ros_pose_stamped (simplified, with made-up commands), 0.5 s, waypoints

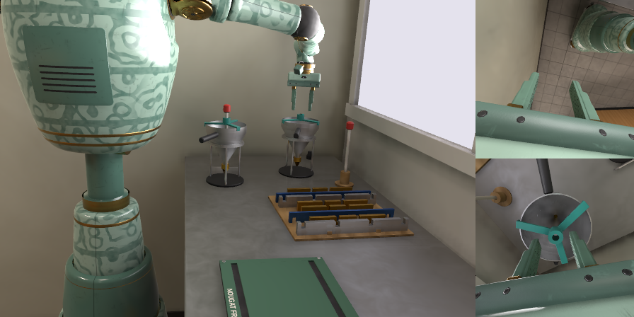R 424 -565 248, -4 0 -100, 12 99 0, 46. L 379 200 437, 0 0 -100, -98 -18 0, 50. Base. Camera -1045 -413 473, 96 5 -28, 6 -100 3
right_pose: {position: {x: 0.4244, y: -0.5647, z: 0.2482}, orientation: {x: -0.061, y: -0.998, z: -0.001, w: 0.019}}
right_gripper: {position: 0.0463}
left_pose: {position: {x: 0.3787, y: 0.2004, z: 0.4371}, orientation: {x: -0.768, y: 0.641, z: 0.000, w: 0.001}}
left_gripper: {position: 0.0499}
base: {forward: 0.0000, left: 0.0000, turn_left: 0.000}

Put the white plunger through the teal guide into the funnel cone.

right_pose: {position: {x: 0.3909, y: -0.6143, z: 0.2691}, orientation: {x: 0.206, y: -0.979, z: -0.005, w: 0.016}}
left_pose: {position: {x: 0.3784, y: 0.2005, z: 0.4371}, orientation: {x: -0.768, y: 0.641, z: -0.001, w: 0.001}}
